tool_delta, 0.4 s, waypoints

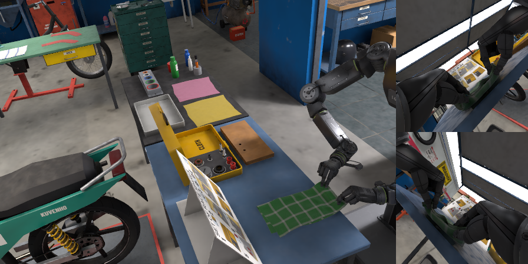R 386 957 931, -54 64 -54, -46 -77 -45, 0, tips 14 28 105, 22 39 105, 6 40 106, -9 35 48, -18 35 43. L 417 960 844, -77 64 4, 64 77 -3, 0, tips 12 -35 106, 20 -44 106, 4 -42 107, -8 -34 48, -18 -34 44. Base. Camera 993, -7 57 82, 99 12 0

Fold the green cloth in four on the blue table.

R497530482517500500500t501521493i495491496m498490494r500501499l500499500 L497470481483500500500t503477490i498511495m500512493r499499499l500500500 B500500500
